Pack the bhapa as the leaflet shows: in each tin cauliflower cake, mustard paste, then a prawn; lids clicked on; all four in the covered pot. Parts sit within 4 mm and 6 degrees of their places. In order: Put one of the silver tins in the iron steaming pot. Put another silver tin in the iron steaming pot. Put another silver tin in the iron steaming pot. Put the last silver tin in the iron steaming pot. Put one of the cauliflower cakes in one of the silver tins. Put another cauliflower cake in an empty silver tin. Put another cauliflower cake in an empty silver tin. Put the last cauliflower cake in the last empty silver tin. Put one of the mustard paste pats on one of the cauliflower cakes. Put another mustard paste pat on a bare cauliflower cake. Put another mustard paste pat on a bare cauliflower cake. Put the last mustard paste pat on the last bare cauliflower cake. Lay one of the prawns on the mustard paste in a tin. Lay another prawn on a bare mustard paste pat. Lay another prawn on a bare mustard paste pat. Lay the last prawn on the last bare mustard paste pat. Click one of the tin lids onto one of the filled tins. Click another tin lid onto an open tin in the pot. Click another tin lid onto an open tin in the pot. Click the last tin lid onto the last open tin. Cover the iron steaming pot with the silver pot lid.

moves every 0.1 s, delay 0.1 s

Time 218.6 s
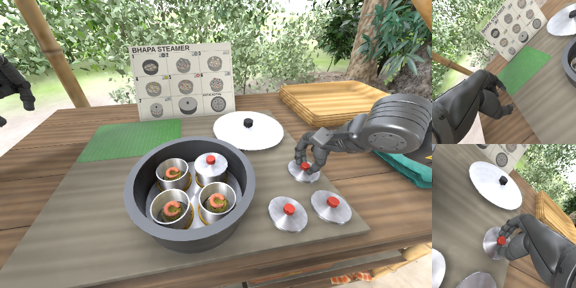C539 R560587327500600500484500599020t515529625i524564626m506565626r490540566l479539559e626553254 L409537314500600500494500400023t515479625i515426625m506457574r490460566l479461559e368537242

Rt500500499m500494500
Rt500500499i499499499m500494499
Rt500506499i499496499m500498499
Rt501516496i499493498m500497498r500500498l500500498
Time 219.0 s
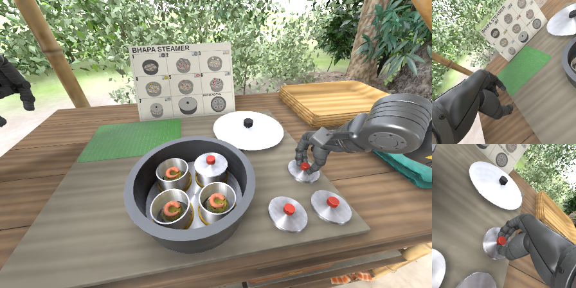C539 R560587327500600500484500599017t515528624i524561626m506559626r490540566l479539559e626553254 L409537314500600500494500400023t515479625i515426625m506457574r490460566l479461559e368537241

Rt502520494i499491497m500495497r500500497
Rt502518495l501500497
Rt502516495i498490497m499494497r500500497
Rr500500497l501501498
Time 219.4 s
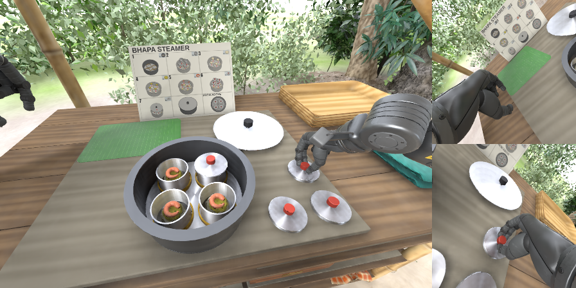C539 R560587327500600500484500599014t514532624i525561626m507560625r490540563l479539557e626553254 L409537314500600500494500400023t515479625i515426625m506457574r490460566l479461559e368537242

Rt503516495r500500497l500500498
hold
R500497499r500501497l500500498
R500486499
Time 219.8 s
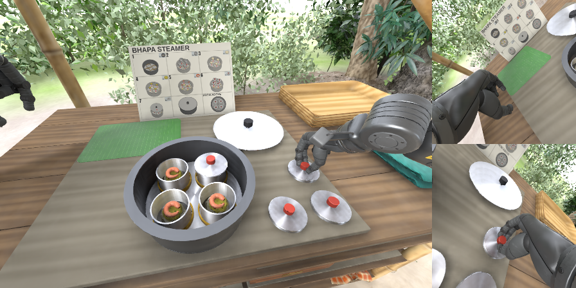C539 R560587327500600500484500599013t514532624i525561626m506559625r490540560l479539555e626553254 L409537314500600500494500400023t515479625i515426625m506457574r490460566l479461559e368537242

R499474499t503517494i497489496m500494497l500501498
R495464496t503518494r499501498l500501498
R487462492i497488496
R475463487m500493498r499501499l500501499
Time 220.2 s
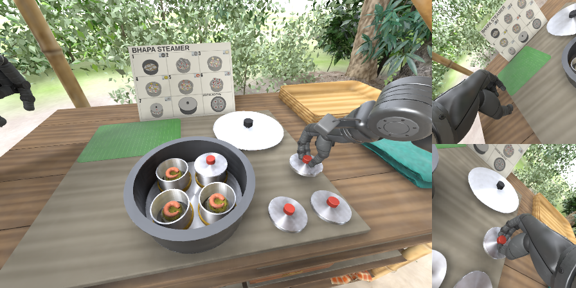C539 R560579326500600500484500599013t515532624i524562626m506559624r490541557l479540552e625550255 L409537314500600500494500400023t515479625i515426625m506457574r490460566l479461559e368537241

R465468482t503519494r500502499
R459471479i498487496m500493497e480476520
R458473478t503520493
R457477477t503522492i497486495m500492496
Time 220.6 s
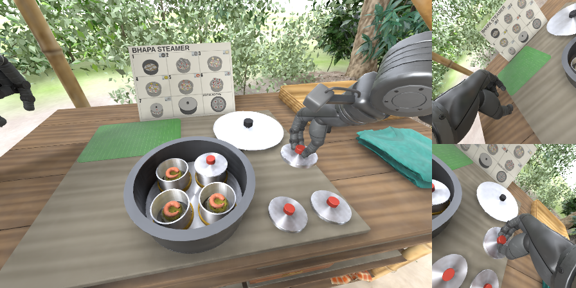C539 R545565319500600500484500599013t515532624i525561626m506559625r490543556l478541551e616539263 L409537314500600500494500400023t515479625i515426625m506457574r490460566l479461559e368536241

R455481476
R454488475
R453494475
R453498475500501500500
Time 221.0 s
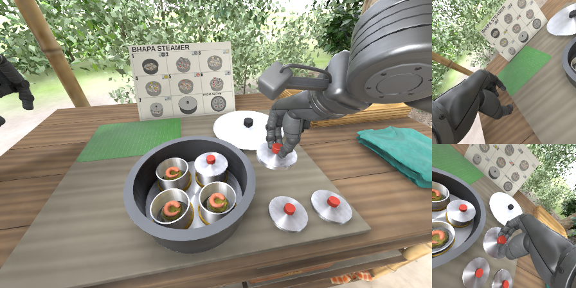C539 R529559311500600500484500599013t515532624i524561626m506559625r490543556l478542551e608533270 L409537314500600500494500400023t515479625i515426625m506457574r490460566l479461559e368536241

R452499475
R453499475e459479516
R457500477
R468503482
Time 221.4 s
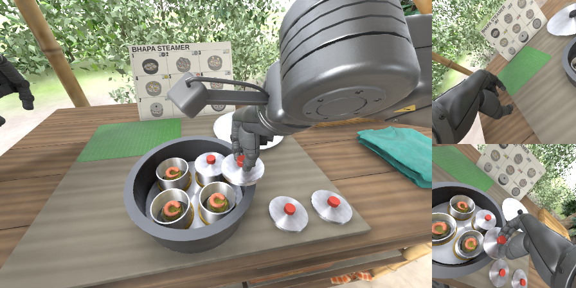C539 R508558300501600500485500599013t515532624i524561626m506559625r490543556l478542551e588523279 L409537314500600500494500400023t515479625i515426625m506457574r490460566l479461559e368536241

R479506488
R491505494
hold
hold
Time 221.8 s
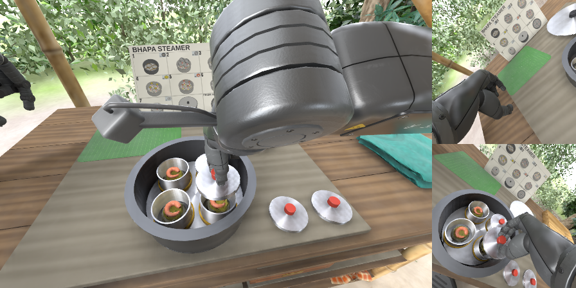C539 R500560297501600500485500599013t515532624i524561626m506559625r490543556l478541551e583522281 L409537314500600500494500400023t515479625i515426625m506457574r490460566l479461559e369536242

hold
hold
hold
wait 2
R502510498
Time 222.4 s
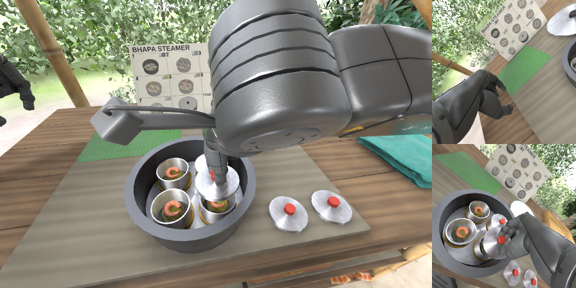C539 R500561297500600500485500599013t515532624i524561626m506559625r490543556l478542551e582523281 L409537314500600500494500400023t515479625i515426625m506457574r490460566l479461559e368536242

R502520497
R502525497
R501522498
R501517498
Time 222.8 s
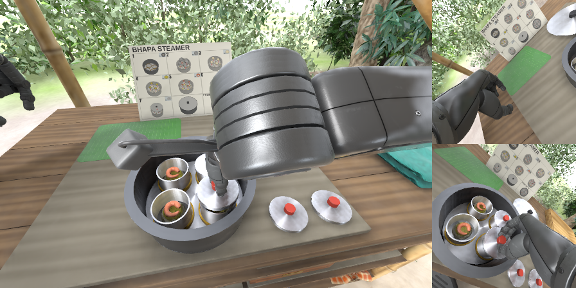C539 R500568296500600500485500599013t515532624i524561626m506559625r490543556l478542551e583526282 L409537314500600500494500400023t515479625i515426625m506457574r490460566l479461559e368536241

R501513498
R501512499
R501513499
R501514499m499493497
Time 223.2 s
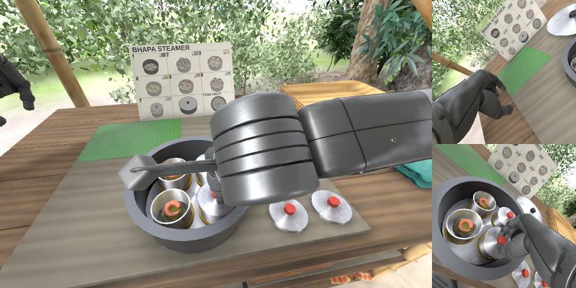C539 R500573296500600501485499599013t515532624i524561626m506558624r490543556l478542551e583529284 L409537314500600500494500400023t515479625i515426625m506457574r490460566l479461559e368536242

R501519499499499500500i498488496m499492497
R501519499
hold
hold
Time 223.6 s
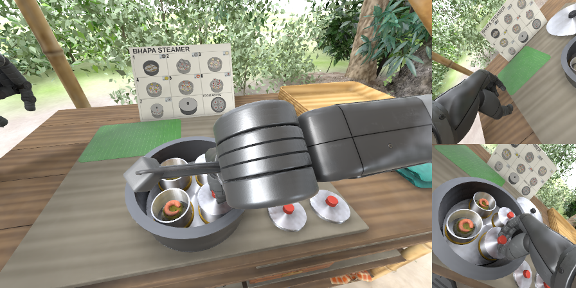C539 R500574297498600502484498599013t514532624i524561626m505558624r490543556l478542551e583530285 L409537314500600500494500400023t515479625i515426625m506457574r490460566l479461559e368537243

hold
hold
R501509499
R501501499
R502496500
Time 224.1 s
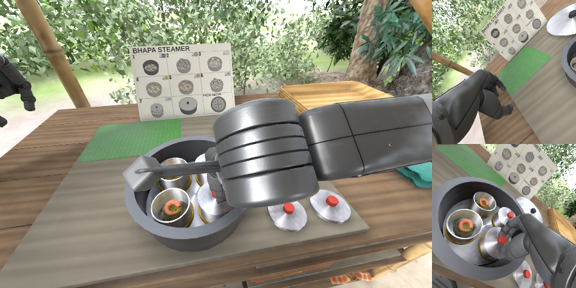C539 R500574297499600501484499599013t514532624i524561626m505558624r490543556l478541551e583530285 L409537314500600500494500400023t515479625i515426625m506457574r490460566l479461559e368537242

R503492500
R503492500
hold
hold
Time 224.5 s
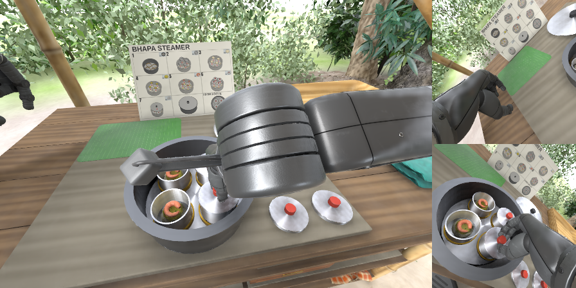C539 R501572296500600500484500599013t515533624i524562626m505558625r490543556l478541551e584528283 L409537314500600500494500400023t515479625i515426625m506457574r490460566l479461559e368536241

hold
hold
R500499498
R500499497
R500501497
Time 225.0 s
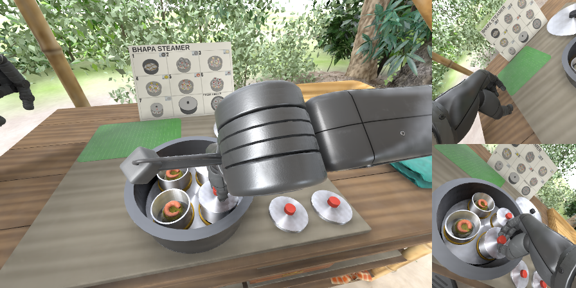C539 R501572296500600500484500599013t515533624i524562626m505559625r490543556l478541551e584528283 L409537314500600500494500400023t515479625i515426625m506457574r490460566l479461559e368536241

R500503498
R500504498
R501504498
Rt502521493i497485495m500491495
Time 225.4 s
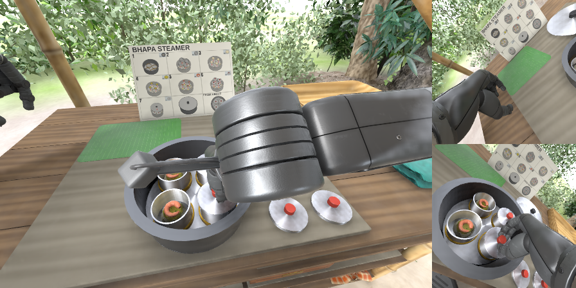C539 R500573296500600500484500599012t515533624i524562626m505559625r490543556l478542551e583529283 L409537314500600500494500400023t515479625i515426625m506457574r490460566l479461559e368536241

hold
hold
R502498499
R502495499
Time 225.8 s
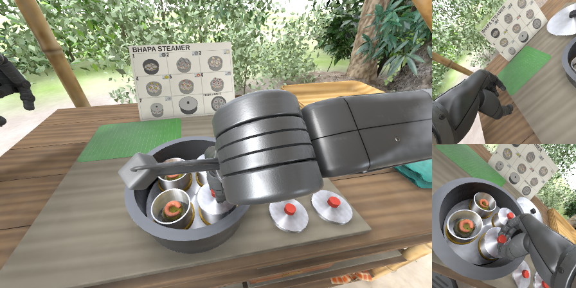C539 R500573296500600500484500599012t515534624i524563626m505559624r490543556l478542551e584529283 L409537314500600500494500400023t515479625i515426625m506457574r490460566l479461559e369536242

R502495498
hold
R501500499
R501503499
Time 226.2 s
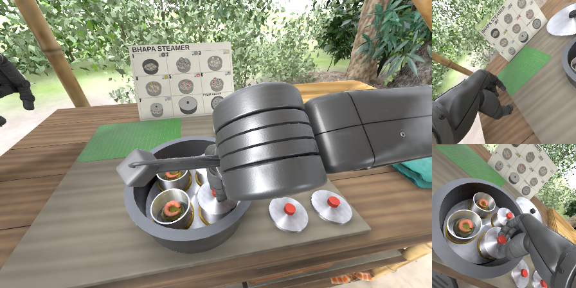C539 R500572296500600500484500599013t515533624i524562626m505559624r490543556l478542551e583528283 L409537314500600500494500400023t515479625i515426625m506457574r490460566l479461559e368536241

R501504499
R501504499
hold
hold
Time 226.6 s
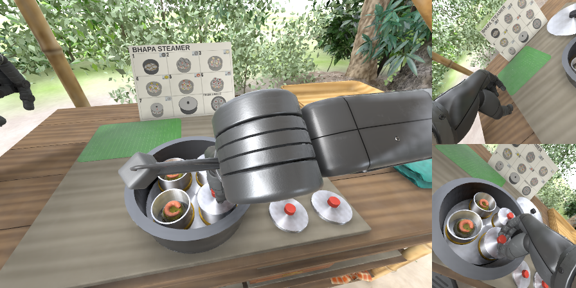C539 R500573296499600500484500599012t515533624i524563626m505559624r490543556l478541551e584529283 L409537314500600500494500400023t515479625i515426625m506457574r490460566l479461559e369536242

hold
R503498498
R503495498
hold
R501497499
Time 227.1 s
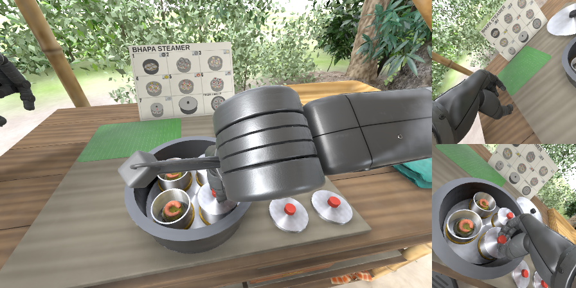C539 R501572296500600500484500599013t515533624i524562626m505559624r490543556l478542551e584528283 L409537314500600500494500400023t515479625i515426625m506457574r490460566l479461559e368536241

R500500499
R500502499
R501504499
R502503499
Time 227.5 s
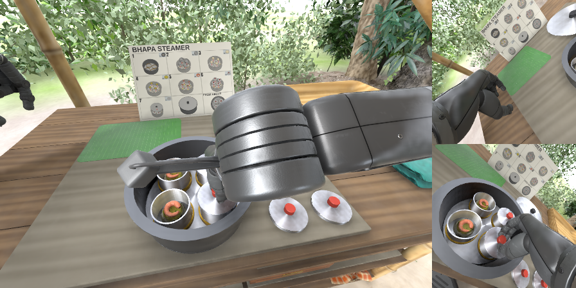C539 R500572296500600500484500599012t515533624i524562626m505559624r490543556l478542551e583529283 L409537314500600500494500400023t515479625i515426625m506457574r490460566l479461559e368536241

R502503499
Rt501520492m500491496
hold
hold
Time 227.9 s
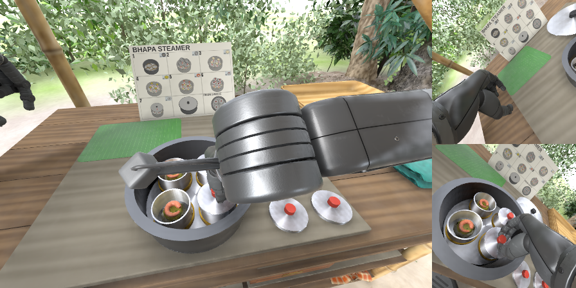C539 R500573296499600500484500599012t515533624i524563626m505559624r490543556l478542551e584529284 L409537314500600500494500400023t515479625i515426625m506457574r490460566l479461559e369536242

R502500499
R501498499
R499497499
R498498500
R498499500
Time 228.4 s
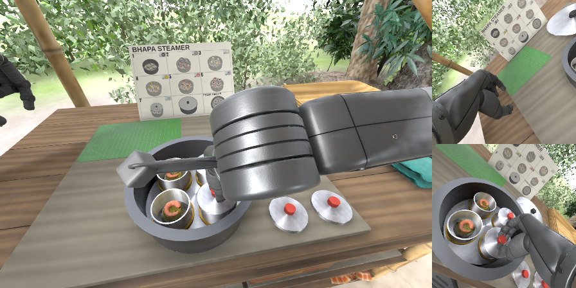C539 R500572296500600500484500599012t514533624i524562626m505559625r490543556l478541551e582529284 L409537314500600500494500400023t515479625i515426625m506457574r490460566l479461559e368536242

R500500499
R501501499
R503501499t502517495i498487495m500493497
R504502499t501514496i498488496m501494498
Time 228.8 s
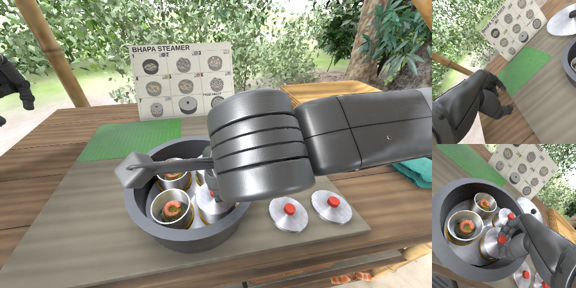C539 R500573296500600500484500599013t514533624i524562626m505559624r490543556l478541551e582529284 L409537314500600500494500400023t515479625i515426625m506457574r490460566l479461559e368536242

R504502498i498489496
R503500498i498490497m500495498
Rt502517495
Rt503519494i498488496m500493497
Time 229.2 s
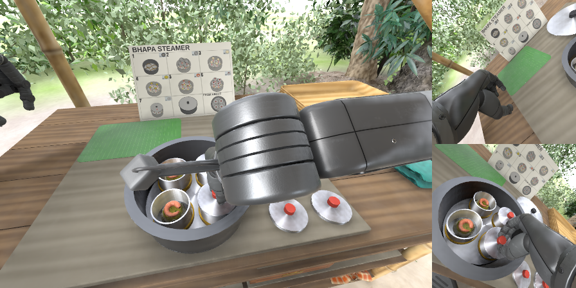C539 R500573296500600500484500599013t514532624i524561626m506558625r490543556l478542551e583529284 L409537314500600500494500400023t515479625i515426625m506457574r490460566l479461559e368536242

Rt503521493i498487495m500492496
Rt503522492
R501500499i497487495
hold
Rt501511497i498493498m500496498
Rt500499500i501500500m500499500
Ri500501500m500501500
Rt500499500i500501500m500502500
Rt500499500i499502500m500502500
Rt500498500i500503500m500503500
Rt501492500i500509500m500510500r500498504l500500502
Ri499510499m500510500l500499503
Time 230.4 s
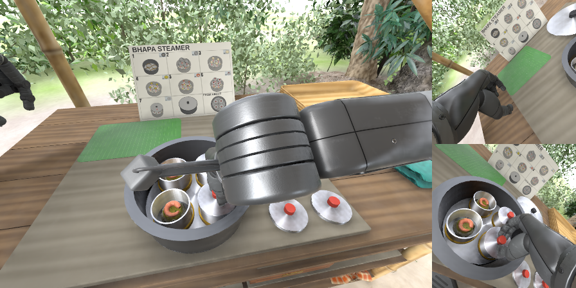C539 R500574296500600500484500599020t514529624i525564626m506562625r490543556l478542551e583529284 L409537314500600500494500400023t515479625i515426625m506457574r490460566l479461559e368536242

Rt501493500i499509499r500498507l501497504
Ri498503500r500500504l501498505
R502491499t500497500i499499501r500500504l500500503
R503477499500498500500i500497501l500501503
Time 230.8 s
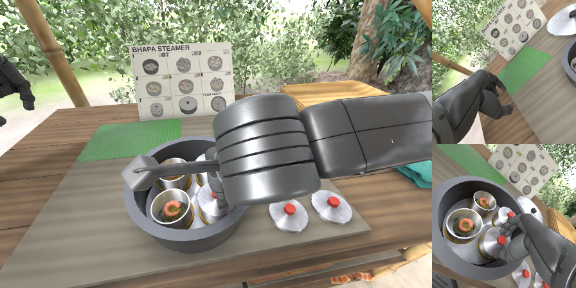C539 R500574296500600500484500599036t515521624i524574625m506571625r490541563l479539557e583529283 L409537314500600500494500400023t515479625i515426625m506457574r490460566l479461559e368536242

R514469499500494500500t500501500r500500502l500500502
R531473498500490500500t500502500
R548484498500488500500r500499501
R558493499500487501500r500499501e563521467
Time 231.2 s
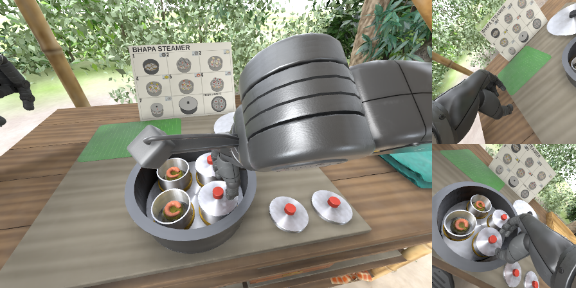C539 R508564296500600500475500597035t515522624i524571626m506571625r490541565l478539559e597529277 L409537314500600500494500400023t515479625i515426625m506457574r490460566l479461559e369536242

R561498499500486500500t500501500e562525460
R562500499500486500500
R553511498500486500500
R537529498500487500500
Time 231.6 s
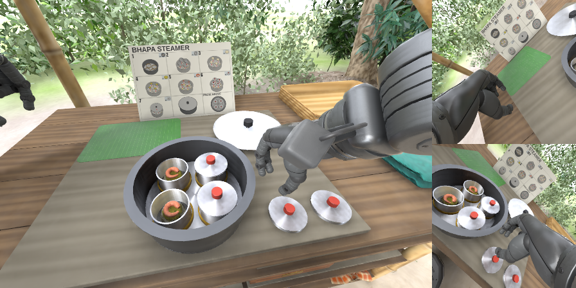C539 R529563296500600500459500591034t515522624i524571626m506571625r490540566l478539559e615537265 L409537314500600500493500400023t515479625i515426625m506457574r490460566l479461559e368536241

R520538499500489500500
R509535499500492500500
R503523499500495500500
R500510499
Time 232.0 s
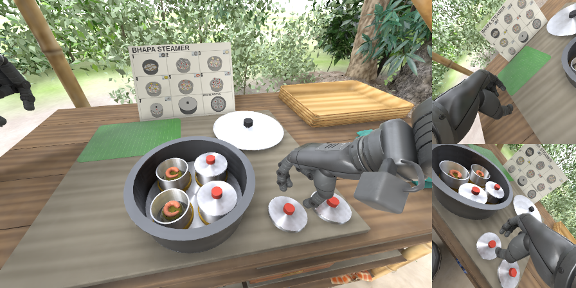C539 R539577295499600500445500583034t515523624i524571626m506571625r490540566l478539559e626551253 L409537314500600500494500400023t515479625i515426625m506457574r490460566l479461559e368536242

hold
hold
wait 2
R500510499
R499521498
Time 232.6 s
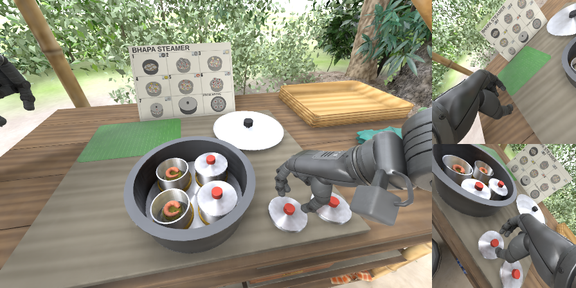C539 R539578296499600500444500583034t515523624i524571626m506571625r490540566l478539559e626551253 L409537314500600500494500400023t515479625i515426625m506457574r490460566l479461559e368536242

R499524498
R500517499
R500508499
hold
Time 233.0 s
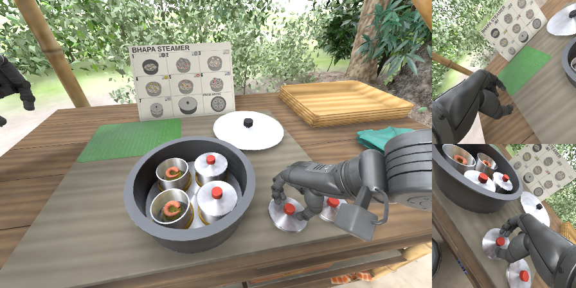C539 R539586296499600500444500583034t515523624i524571626m506571625r490540566l478539559e627555252 L409537314500600500494500400023t515479625i515426625m506457574r490460566l479461559e368536242

hold
R501499499
hold
Rt500505500i500493499m500496500
hold
Rt500505500i500494500m500496501
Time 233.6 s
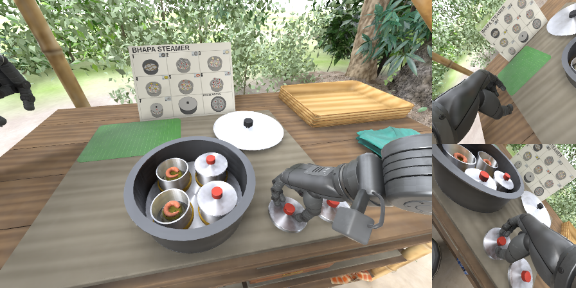C539 R539587296499600500444500583028t515525624i524567625m506569625r490540566l478539559e627555252 L409537314500600500494500400023t515479625i515426625m506457574r490460566l479461559e368536242

Rt500504500i500496500m500496500
Rt500504500i500495500m500495500
Rt500504500i500495500m500495500
Rt500499500i499500500m500495500
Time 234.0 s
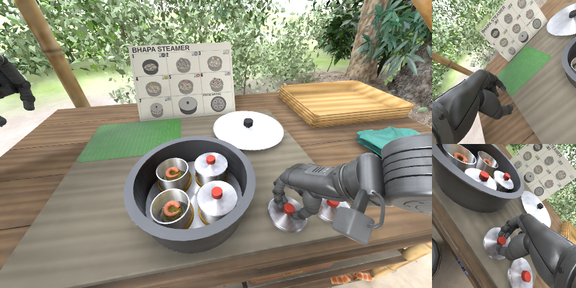C539 R539587296499600500444500583019t515529625i524562625m506564625r490540566l478539559e627555252 L409537314500600500494500400023t515479625i515426625m506457574r490460566l479461559e368536242

Rm500495500
Rm500495500
Rt500508498i500496499m500499499
Rt501515496i500492498m500497497r500500497l501500498
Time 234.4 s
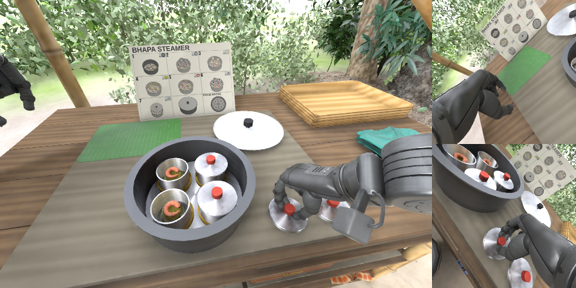C539 R539587296499600500444500583018t515528625i523562626m506559626r490540566l478539559e627555252 L409537314500600500494500400023t515479625i515426625m506457574r490460566l479461559e368536242

Rt501513497i500494499m500498498
Rt501513497i499493498m500495498r500500497l501501497
Rt502514496i498492497m499494497r500500497
Rt502515496i498491497m499493497r500500497l501500498
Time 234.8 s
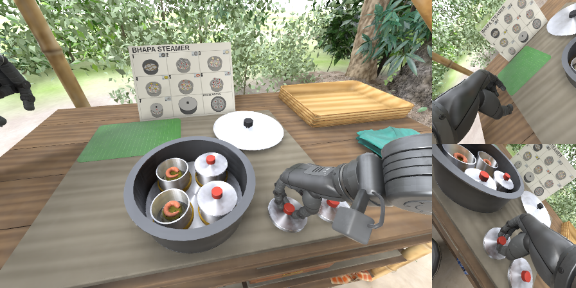C539 R539587296499600500444500583015t515531624i524561626m507560625r490540563l479539557e627555252 L409537314500600500494500400023t515479625i515426625m506457574r490460566l479461559e368536242

Rr500500497l500500498
Rm500494498r500500497l500500498
R501497499l500500498
R501486499e499489500
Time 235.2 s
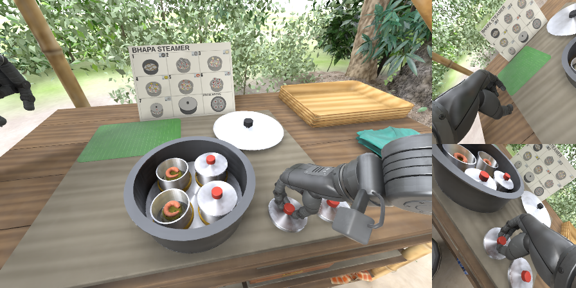C539 R539587296499600500444500583014t515531624i524561625m506560625r490540559l479540554e627555252 L409537314500600500494500400023t515479625i515426625m506457574r490460566l479461559e368536242

R500473499r500501498l500501498e497485503
R500462499e495482505
R500457499e493482507
R500455500r499501499l500501499e491479508
